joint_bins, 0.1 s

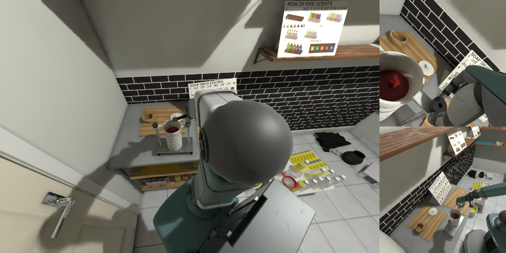R joints 32 -12 142 13 0, 388 -184 1067, 0 0 -100, 85 -52 0, 15, tips 15 25 125, 15 67 125, 6 44 66. Torso joints 649. Base. Head -39 49. Camera 0 123 1598, 51 -42 -75, -63 -77 0

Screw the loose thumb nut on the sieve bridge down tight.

128 128 128 128 128 1 128 128 128 128 128 128 128 129 126 128 128 128 128 128 128
